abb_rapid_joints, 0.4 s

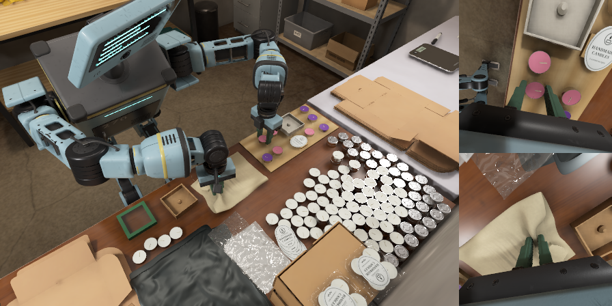R joints 136 -8 -99 64 -79 85 -91, 547 102 15, 0 -1 -100, -30 -95 1, 12. L joints 136 73 -95 116 93 -91 136, 467 372 25, 0 0 -100, 100 5 0, 36. Torso joints 223. Base. Camera 988 -159 789, -53 38 -76, 60 80 -2
T_ROB_R: MoveAbsJ [135.7,-7.9,-99.1,64.5,-78.9,84.5,-91.2], vmax, fine, tool0;
T_ROB_R: g_MoveTo 12.0;
T_ROB_L: MoveAbsJ [136.0,72.7,-95.1,116.0,93.4,-91.2,136.0], vmax, fine, tool0;
T_ROB_L: g_MoveTo 36.2;
Set_torso [223.0];
Set_base [0.0,0.0,0.0];

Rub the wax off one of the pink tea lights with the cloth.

T_ROB_R: MoveAbsJ [135.4,-8.0,-99.3,64.3,-78.9,84.4,-91.3], vmax, fine, tool0;
T_ROB_R: g_MoveTo 7.4;
T_ROB_L: MoveAbsJ [136.0,72.7,-95.1,115.9,93.4,-91.2,135.9], vmax, fine, tool0;
T_ROB_L: g_MoveTo 31.3;
